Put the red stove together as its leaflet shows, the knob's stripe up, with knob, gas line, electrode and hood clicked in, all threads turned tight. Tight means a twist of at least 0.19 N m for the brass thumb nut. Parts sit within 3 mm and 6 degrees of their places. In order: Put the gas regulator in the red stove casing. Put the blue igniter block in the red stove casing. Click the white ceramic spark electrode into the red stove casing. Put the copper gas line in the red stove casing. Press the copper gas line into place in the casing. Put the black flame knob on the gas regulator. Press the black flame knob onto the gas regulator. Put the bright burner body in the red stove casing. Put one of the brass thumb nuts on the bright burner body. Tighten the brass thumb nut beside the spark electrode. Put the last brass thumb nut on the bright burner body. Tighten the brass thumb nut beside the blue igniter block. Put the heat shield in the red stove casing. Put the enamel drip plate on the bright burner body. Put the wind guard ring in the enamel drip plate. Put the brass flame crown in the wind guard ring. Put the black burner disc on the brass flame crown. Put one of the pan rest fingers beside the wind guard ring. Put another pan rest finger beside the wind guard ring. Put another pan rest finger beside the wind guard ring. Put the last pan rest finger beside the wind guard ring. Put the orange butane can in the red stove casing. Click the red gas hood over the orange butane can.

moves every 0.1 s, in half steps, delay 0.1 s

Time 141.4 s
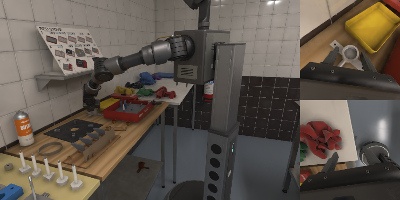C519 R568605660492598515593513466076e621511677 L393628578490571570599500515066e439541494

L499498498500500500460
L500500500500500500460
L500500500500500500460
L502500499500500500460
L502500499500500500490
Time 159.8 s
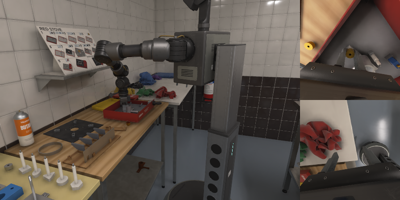C519 R568604660492598515593513466076e621512677 L452626555500600500505500600024e438519509

L500500500500628500500
Re500502500 L500500500500628500500e499504498
L500500500500630500500
Re500502500 L500500500500630500500e499504496
L500500500500628500500
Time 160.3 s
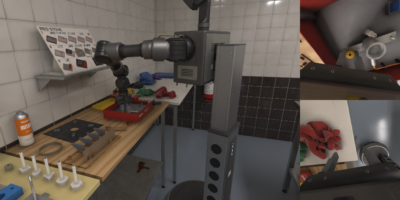C519 R568605660492598515593513466076e621512677 L452626555500600500591500542024e438520509

Re500502500 L500500500500628500500e499502498
Re500504500 L500500500500628500500e499502498
Re500494500 L500500500500628500500
L500500500500626500500e501502502
L500500500500628500500
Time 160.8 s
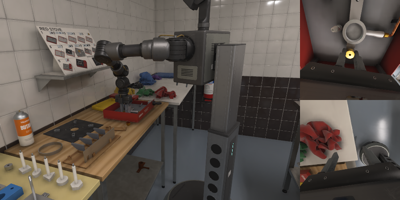C519 R568605660492598515593513466076e621511677 L452626555500600500579500439024e438519509

L500500500500628500500
L500500500500630500500
L500500500500620500500
L500500500500580500500
hold
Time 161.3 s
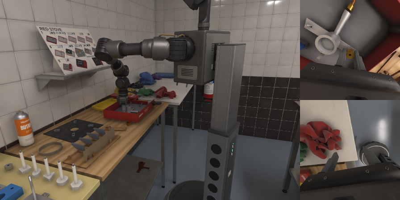C519 R568605660492598515593513466076e621511677 L452626555500600500493500400024e439516511

hold
L500500500500500500500
hold
L500500500500476500510
L500500500500432500509
L500500500500396500500
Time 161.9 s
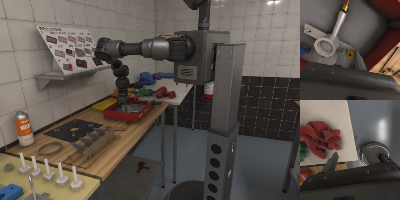C519 R568605660492598515593513466076e621511677 L452626555500600500509500400033e439517510

L500500500500380500500
L500500500500380500500
L500500500500378500500e497516490
L500500500500378500500
L500500500500380500500
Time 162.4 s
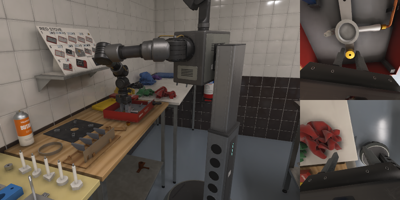C519 R568605660492598515593513466076e621512677 L452626555500600500590500456033e438522507

L500500500500380500500
L500500500500378500500
L499500498500378500500
L500500500500380500500
L500500500500380500500e501514496
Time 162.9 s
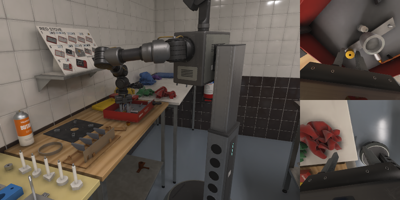C519 R568605660492598515593513466076e621512677 L452626555500600500584500554033e438528504

L500500500500378500500
L500500500500380500500
L500502500500378500500
L500500500500378500500
L500500500500380500500e501508498
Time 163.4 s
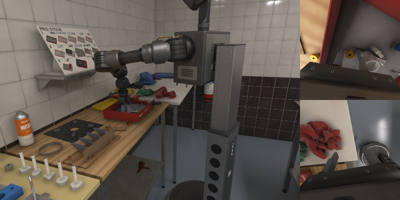C519 R568605660492598515593513466076e621511677 L452626555500600501497499600033e438533502

L502500499500380500500e501496504
L500498500500380500500
L500500500500380500500e501502502
L500500500500378500500e499494504
L500500500500380500500
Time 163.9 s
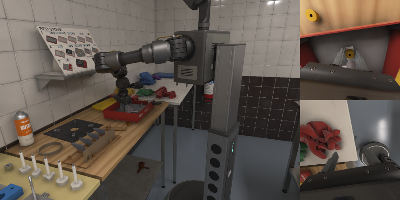C519 R568605660492598515593513466076e621511677 L452627555499600500413499549033e438532502

L500498500499380498500e501500502
L501500498499378498500e501500502
L500500500500380500500
L500500500500380500500
L500500500500378500500e501510498
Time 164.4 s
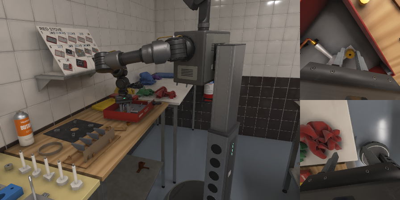C519 R568605660492598515593513466076e621511677 L452626555500600500413500450033e438534502

L499500498500404500500
L500500500500448500500
hold
L500500500500498500500
L500500500
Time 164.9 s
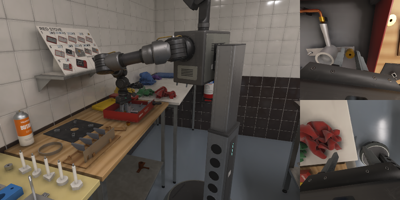C519 R568605660492598515593513466076e621511677 L452627555500600500443500418033e438535502

hold
L500498500500508500488
L500498500500546500500e499488502
L500500500500588500500
L500500500500614500500e498478509
L500500500500618500500
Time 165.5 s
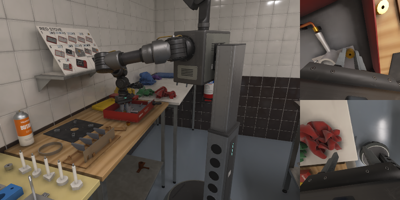C519 R568605660492598515593513466076e621511677 L452626555500600500411500455025e438532503

L500500500500620500500
L500500500500620500500e499478511
L499500498500620500500
L499500498500620500500
L499500498500622500500
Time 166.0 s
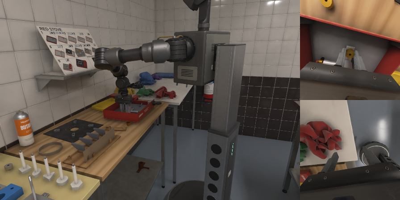C519 R568605660492598515593513466076e621511677 L452626555500600500415500552025e438527504

L498500499500620500500e501478512
L498500501500620500500
L498502501500620500500
L498502501501620502500e502480514
L498502501501620502500
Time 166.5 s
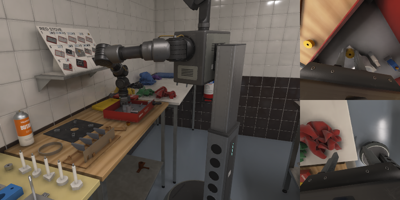C519 R568605660492598515593513466076e621511677 L453626555500600500500500600025e438522507

L498502501500620500500
L498500501500620500500e503494503
L498500501500620500500
L499502502500620500500e502498499
L499502502500622500500
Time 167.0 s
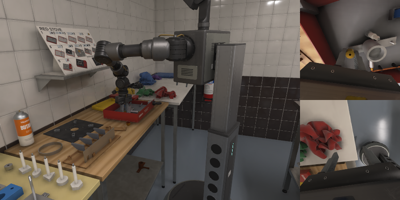C519 R568605660492598515593513466076e621511677 L452627555500600500585500553024e438520509

L500500500500622500500e500502500
Re500498500 L500500500500620500500e498506494
L500500500500618500500
Re500498500 L500500500500622500500e499504498
L500502500500622500500
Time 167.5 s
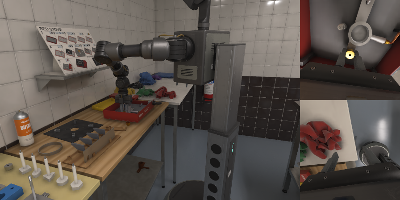C519 R568604660492598515593513466076e621511677 L452627555500600500589500454024e438520509

L500502500499620498500
Re500502500 L500502500500620500500e500500500
L498502501500620500500
L498502501500612500500
L498502501500576500500
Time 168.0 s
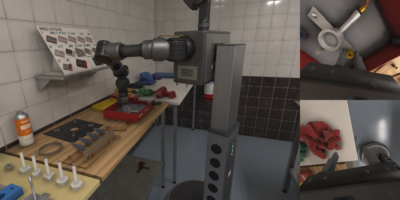C519 R568604660492598515593513466076e621511677 L452627555500600500509500400024e439519510

L498500501500532500500
hold
hold
hold
L498500501500454500510
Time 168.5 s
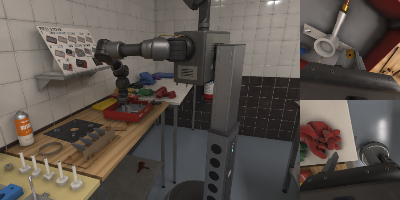C519 R568605660492598515593513466076e621511677 L452627555500600500495500400024e439518510

L498500501500408500508
L498500501500382500500
L500502500500380500500
L502502499500378500500
L502500499500378500500
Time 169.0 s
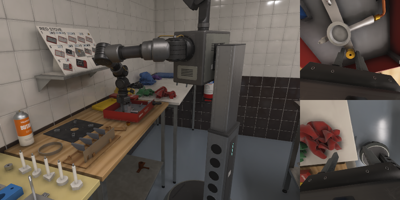C519 R568605660492598515593513466076e621511677 L452627555500600500574500433032e438524507

L502500499500378500500e499518488
L500500500500380500500
L500500500500380500500
L499500498500380500500
L500500500500380500500
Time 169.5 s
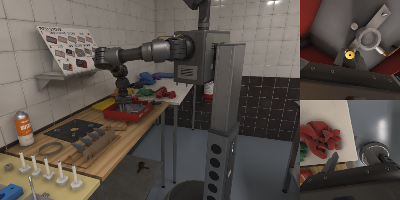C519 R568605660492598515593513466076e621511677 L452627555500600500595500530032e438529504

L500500500500380500500e501514496
L500500500500380500500
L500500500500380500500
L500500500500380500500
L500500500498380501500e501504502
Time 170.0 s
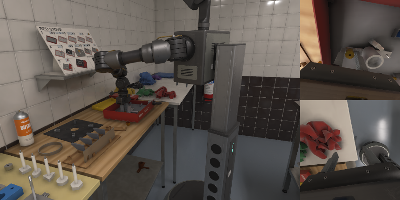C519 R568605660492598515593513466076e621511677 L452627555500600501524499597032e438533502

L500500500498378501500e500494506
L500500500500378500500
L500498500500380500500e500496500
L499500498500380500500
L500500500500380500500e501500502
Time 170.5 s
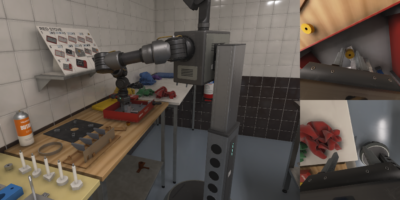C519 R568604660492598515593513466076e621511677 L452627555500600500430500571032e438533502

L501502498500378500500e500500500
L500498500500378500500e499492504
L500498500500378500500
L500500500500380500500e500500500
L500500500500380500500e501498502
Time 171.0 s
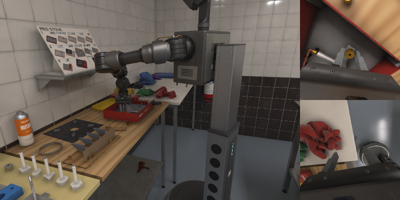C519 R568605660492598515593513466076e621511677 L452627555500600500403500476032e438533502

L500500500500380500500
L502500499500388500500
L500500500500426500500
L500500500500466500500
hold
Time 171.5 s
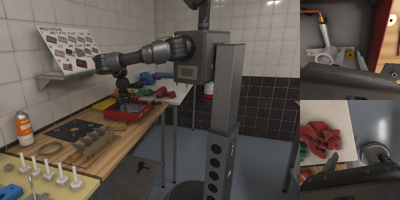C519 R568605660492598515593513466076e621511677 L452627555500600500445499417032e438535502

hold
hold
L500500500500546500489e498490501
L500500500500592500500
L500500500500620500500e497478505
L500500500500620500500
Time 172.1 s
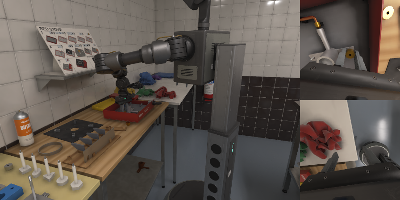C519 R568605660492598515593513466076e621511677 L452627555500600500418500443024e438533502

L500500500500622500500
L500500500500622500500e498478509
L499500498500622500500
L499500498500620500500
L499500498500620500500e500480508
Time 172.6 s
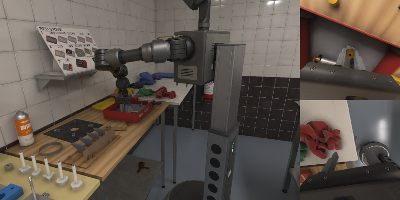C519 R568605660492598515593513466076e621511677 L452627555500600500409500541024e438528504

L498500499500622500500
L498500501500622500500
L498500501501622502500e501478512
L498500501501620502500
L498500501500620500500
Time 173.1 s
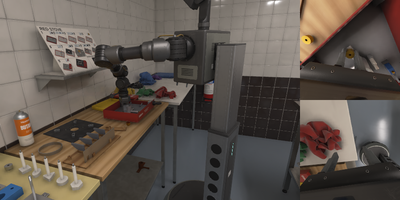C519 R568604660492598515593513466076e621511677 L453627555500600500489500599024e438523507

L498500501500620500500e503478518
Re502500499 L498500501500620500500e503484510
L498500501500620500500
Re500500500 L498500501500620500500e500498500
L499500502502620499500e499506496
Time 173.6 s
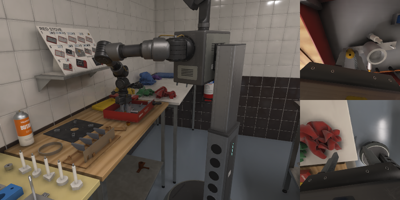C519 R568604660492598515593513466076e621511677 L452627555500600500579500561024e438520509

L499500502502620499500
Re500502500 L499500502502620499500e499504496
L499500502500622500500
Re498502501 L501500502500620500500e499504498
L501500502500622500500
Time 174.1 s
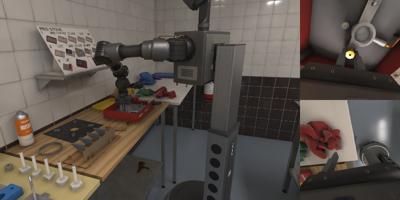C519 R568604660492598515593513466076e621511677 L452627555500600499593500464024e438520509

L501500502502620499500e500498500
L501500502502622499500e499502498
L501500502500622500500
L501500502500614500500
L500500500500574500500
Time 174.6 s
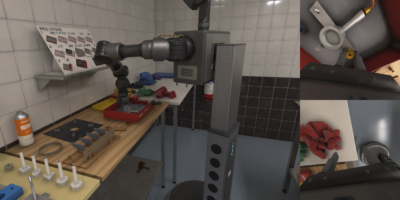C519 R568604660492598515593513466076e621511677 L452627555500600500518500402024e439519510

L500500500500532500500
hold
hold
L500500500500454500510
L500500500500408500508
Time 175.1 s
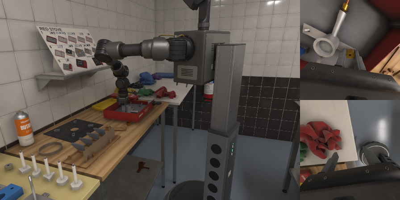C519 R568605660492598515593513466076e621511677 L452627555500600500496500400024e439519510

L500500500500382500500
L500500500500382500500
L502500499500378500500
L500500500500378500500
L500500500500380500500
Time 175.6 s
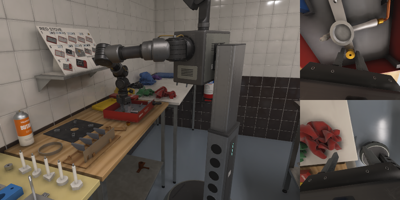C519 R568605660492598515593513466076e621511677 L452627555500600500581500442032e438525506

L500500500500380500500
L500500500500380500500e499518490
L500500500500380500500
L500500500500380500500
L500500500500380500500
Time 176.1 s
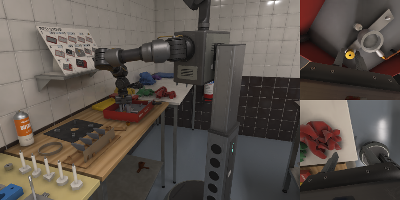C519 R568605660492598515593513466076e621512677 L452627555501600500592499539032e438530503

L499500498500380500500
L500500500500378500500e501512498
L502500499498380501500
L501500502498378501500e501500504
L500500500500378500500
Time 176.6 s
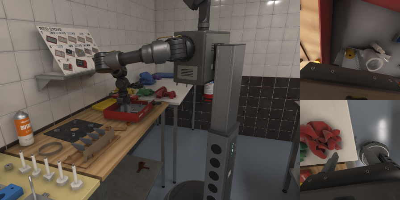C519 R568604660492598515593513466076e621512677 L452627555500600500514500599032e438534502

L500500500500380500500e500500500
L501500498500380500500e499492502
L500500500500380500500
L500500500500380500500e501502502
L500500500500380500500e501498502
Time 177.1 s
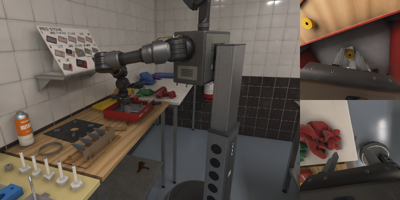C519 R568605660492598515593513466076e621512677 L452627555500600500422500563032e438534502

L500500500500380500500
L499500498500380500500e501502502
L499500498500380500500e500498500
L500498500500380500500
L500498500500380500500e501508498
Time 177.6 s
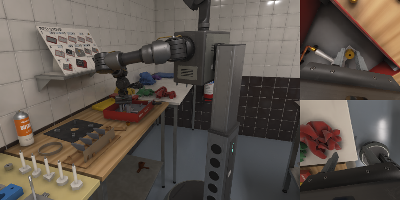C519 R568604660492598515593513466076e621511677 L452627555499600500406499467032e438533502

L502502499500386500500
L500500500500424500500
L500500500500466500500
hold
hold
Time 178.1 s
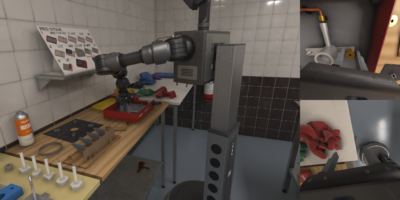C519 R568605660492598515593513466076e621511677 L452627555499600500445499416032e438536502

L502500499500546500489
L502500499499592498500e497482505
L500500500499620498500
L498498501500622500500
L500498500500620500500
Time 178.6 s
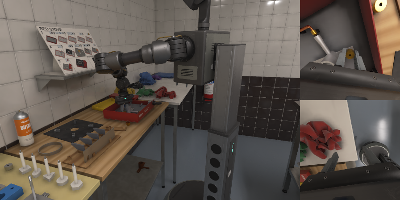C519 R568605660492598515593513466076e621512677 L452627555500600500408500461024e438533503

L500498500500620500500e498474509
L500498500500620500500
L500500500500622500500
L500500500500622500500
L500500500500620500500e500480506
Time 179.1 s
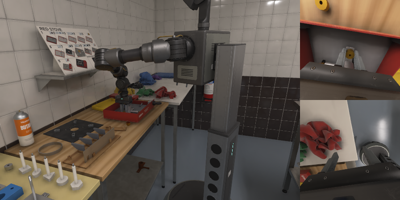C519 R568605660492598515593513466076e621512677 L452627555500600500419500559024e438528505

L500500500500620500500
L500500500500620500500e501476512
L500500500500622500500
L500500500500620500500
L500500500500620500500e502478516
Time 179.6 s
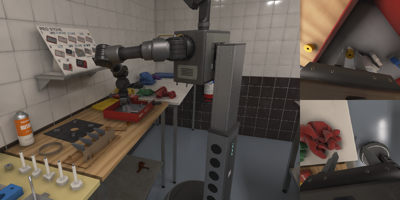C519 R568605660492598515593513466076e621511677 L452627555500600500509500600024e438523507

L500500500500620500500
Re502504499 L500500500500622500500e501492504
L500500500500622500500
Re498500501 L500500500500620500500e499504496
L500500500500620500500
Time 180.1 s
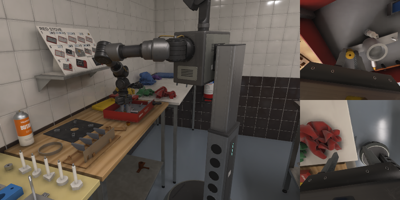C519 R568605660492598515593513466076e621512677 L452627555500600500590500544024e438520509

Re498500501 L500500500500620500500e499504496
L500500500500622500500
L500500500500622500500e500502500
L500500500500622500500e500502500
L500500500499622498500
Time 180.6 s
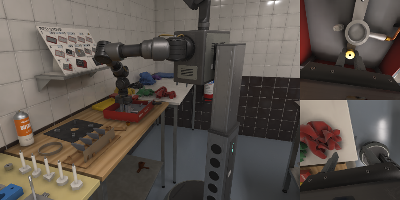C519 R568605660492598515593513466076e621512677 L452627555500600500584500446024e438520509

L500500500499620498500
L500500500500620500500
L500500500500614500500
L500500500500576500500
hold
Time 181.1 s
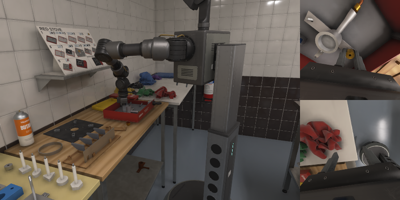C519 R568605660492598515593513466076e621512677 L452628555500600500501500400024e439517511

hold
hold
L500500500500452500510
L500500500500404500508
L500500500500374500500
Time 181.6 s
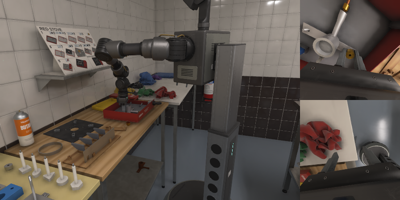C519 R568605660492598515593513466076e621512677 L452627555500600500514500401028e439518510

L500500500500372500500
L500500500500374500500
L500500500500374500500
L500500500500372500500e499520490
L500500500500372500500
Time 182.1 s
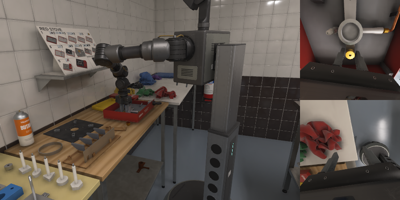C519 R568605660492598515593513466076e621512677 L452627555500600500594500466032e438525506

L500500500500374500500
L499502498498372501500
L500500500500372500500e499520490
L500500500500374500500
L502500499500374500500
